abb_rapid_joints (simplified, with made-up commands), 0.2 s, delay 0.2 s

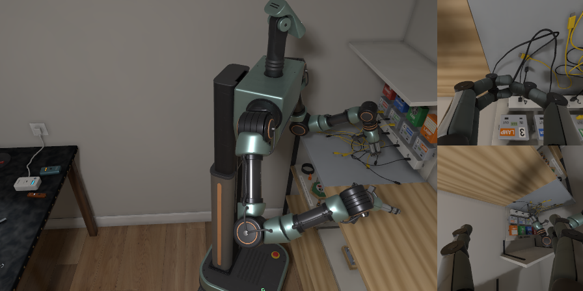R joints 11 41 122 86 -80 -127, 476 -178 286, 30 76 -58, -93 36 0, 126, tips 0 -75 146, 12 74 147, -12 74 147. L joints 6 15 120 7 -106 -64, 484 318 127, 33 13 -94, -37 93 0, 0, tips 0 8 130, 12 -5 131, -12 -3 131. Torso joints 799. Base. Camera 324 -1097 1096, -32 73 -60, 91 40 0
T_ROB_R: MoveAbsJ [10.7,40.5,121.6,85.5,-80.3,-126.9], v10, fine, tool0;
T_ROB_R: g_MoveTo 126.1;
T_ROB_R: Set_thumb [0.0,-74.9,145.6];
T_ROB_R: Set_index [11.5,73.7,146.7];
T_ROB_R: Set_middle [-11.5,73.7,146.7];
T_ROB_L: MoveAbsJ [5.6,15.1,119.8,7.3,-105.9,-64.1], v10, fine, tool0;
T_ROB_L: g_MoveTo 0.0;
T_ROB_L: Set_thumb [0.0,7.6,130.2];
T_ROB_L: Set_index [11.5,-4.6,131.0];
T_ROB_L: Set_middle [-11.5,-3.0,131.3];
Set_torso [799.0];
Set_base [0.0,0.0,0.0];

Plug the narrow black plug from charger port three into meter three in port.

T_ROB_R: Set_index [11.5,73.6,146.8];
T_ROB_R: Set_middle [-11.5,73.6,146.8];
T_ROB_L: MoveAbsJ [5.6,15.2,119.7,7.5,-105.8,-64.0], v10, fine, tool0;
T_ROB_L: Set_thumb [0.0,2.5,127.1];
T_ROB_L: Set_index [11.5,-1.6,129.3];
T_ROB_L: Set_middle [-11.5,1.9,129.2];
Set_base [0.2,0.1,0.0];
